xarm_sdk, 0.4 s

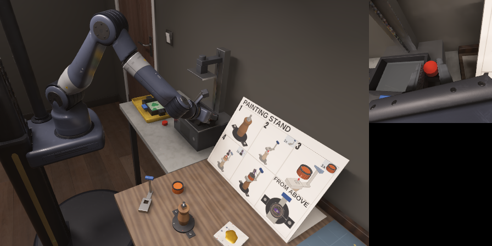R 578 -289 157, 83 22 -51, 26 -97 0, 29. Base. Camera 41 -1019 699, 41 73 -54, 88 -48 2
arm.set_servo_cartesian([578.0, -289.3, 156.7, 179.8, -59.1, 15.1])
arm.set_gripper_position(224)
base.move(0.0, 0.0, 0.0)

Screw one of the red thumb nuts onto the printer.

arm.set_servo_cartesian([579.1, -289.2, 157.1, 179.7, -58.8, -3.8])
arm.set_gripper_position(156)
base.move(0.1, -0.1, 0.0)
